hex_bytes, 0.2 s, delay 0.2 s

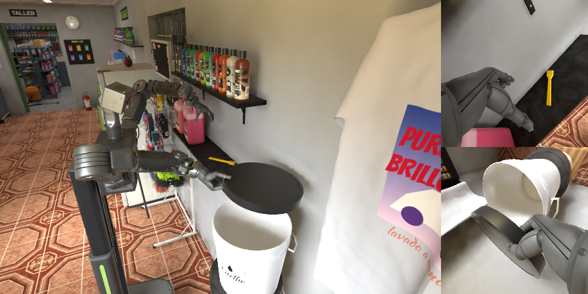R 31 475 766, 95 -28 -12, 25 95 -20, 0, tips 16 34 102, 15 47 105, 2 45 104, -9 42 99, -24 70 92. L -97 474 1390, 0 100 0, -97 0 -26, 81, tips 13 10 103, 18 -89 104, 3 -89 105, -11 -90 102, -24 -88 86. Camera 714, 0 42 91, 100 0 0

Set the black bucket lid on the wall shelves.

75081A7C785266687BFFF8008008008008008008008008008008008008008008007F7800801800800800000800800800800800800800800800800800800800800800
